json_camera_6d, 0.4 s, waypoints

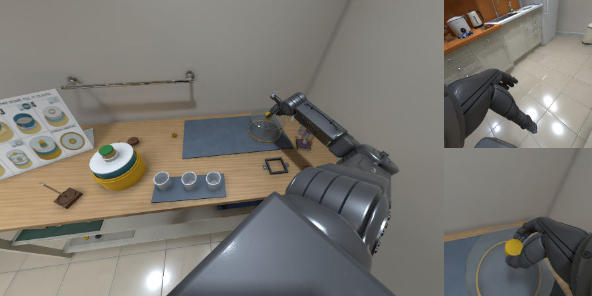R 247 -177 764, -43 33 84, 57 -62 54, 36, tips 13 14 105, 20 63 105, 5 63 105, -9 33 56, -18 33 50. L -462 356 269, -39 49 78, 24 -76 60, 81, tips 13 10 103, 18 -89 104, 3 -90 105, -11 -90 102, -24 -88 86. Base. Head -40 49. Camera 589, 0 -66 -75
{"right": {"position": [0.247, -0.177, 0.764], "rotation": [-0.698, -0.712, -0.076, 0.572, -0.618, 0.540], "gripper": 0.036, "thumb": [0.013, 0.014, 0.105], "index": [0.020, 0.063, 0.105], "middle": [0.005, 0.063, 0.105], "ring": [-0.009, 0.033, 0.056], "little": [-0.018, 0.033, 0.050]}, "left": {"position": [-0.462, 0.356, 0.269], "rotation": [-0.888, -0.423, -0.179, 0.242, -0.762, 0.600], "gripper": 0.081, "thumb": [0.013, 0.010, 0.103], "index": [0.018, -0.089, 0.104], "middle": [0.003, -0.090, 0.105], "ring": [-0.011, -0.090, 0.102], "little": [-0.024, -0.088, 0.086]}, "base": [0.000, 0.000, 0.000], "head": [-0.698, 0.848]}

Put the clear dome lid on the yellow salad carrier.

{"right": {"position": [0.246, -0.175, 0.766], "rotation": [-0.697, -0.712, -0.077, 0.572, -0.618, 0.540], "gripper": 0.015, "thumb": [0.015, 0.042, 0.096], "index": [0.018, 0.047, 0.102], "middle": [0.005, 0.049, 0.101], "ring": [-0.009, 0.033, 0.054], "little": [-0.018, 0.033, 0.049]}, "left": {"position": [-0.462, 0.357, 0.269], "rotation": [-0.888, -0.423, -0.179, 0.242, -0.762, 0.600], "gripper": 0.081, "thumb": [0.013, 0.010, 0.103], "index": [0.018, -0.089, 0.104], "middle": [0.003, -0.089, 0.105], "ring": [-0.011, -0.090, 0.102], "little": [-0.024, -0.088, 0.086]}, "base": [0.000, 0.000, 0.000], "head": [-0.698, 0.848]}
